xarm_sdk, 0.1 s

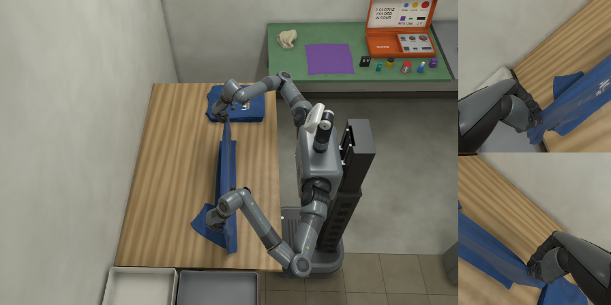R 492 -287 245, -26 -1 -97, 97 0 -26, 0, tips 16 37 124, 24 51 125, 6 51 125, -13 48 121. L 479 294 246, -27 1 -96, -96 0 27, 0, tips 16 -35 125, 24 -51 125, 6 -52 125, -13 -48 121. Base. Camera 347 994 1758, 6 -58 -81, -100 -3 -5
right.set_servo_cartesian([491.7, -287.2, 244.9, -165.1, 0.4, 90.4])
right.set_gripper_position(0)
right.move_thumb(15.6, 37.0, 124.2)
right.move_index(23.8, 50.9, 124.9)
right.move_middle(5.6, 50.8, 125.1)
right.move_ring(-12.6, 48.0, 121.2)
left.set_servo_cartesian([478.9, 294.0, 246.2, 164.4, 0.5, -90.2])
left.set_gripper_position(0)
left.move_thumb(16.2, -34.9, 124.5)
left.move_index(23.8, -51.0, 125.1)
left.move_middle(5.6, -51.5, 125.1)
left.move_ring(-12.6, -47.8, 121.2)
base.move(0.0, 0.0, 0.0)

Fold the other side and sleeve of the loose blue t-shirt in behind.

right.set_servo_cartesian([478.6, -287.1, 255.8, -164.0, 0.5, 90.4])
right.move_thumb(20.3, 68.3, 110.5)
right.move_index(21.7, 32.3, 115.9)
right.move_middle(5.6, 41.3, 119.9)
right.move_ring(-12.2, 48.0, 121.2)
left.set_servo_cartesian([465.8, 294.0, 256.1, 163.3, 0.3, -90.2])
left.move_thumb(20.3, -67.8, 109.8)
left.move_index(21.8, -32.0, 116.1)
left.move_middle(5.6, -41.3, 119.5)
left.move_ring(-13.1, -47.6, 121.1)
